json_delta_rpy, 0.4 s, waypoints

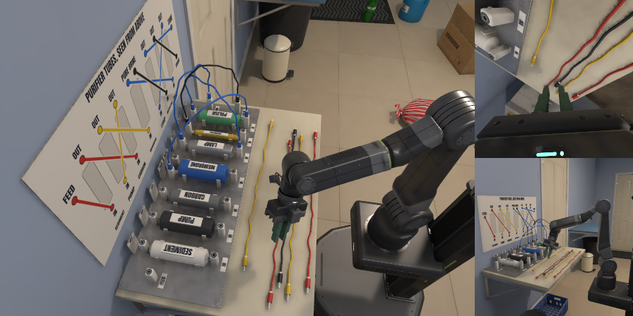R 468 196 109, 9 49 -86, -77 -51 -38, 18. Base. Camera 517 608 999, 11 -60 -79, -99 -17 0

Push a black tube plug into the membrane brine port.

{"arm": {"position": {"x": -15.2, "y": 55.3, "z": -18.5}, "rotation": {"roll": 7.5, "pitch": 18.0, "yaw": -15.8}}}
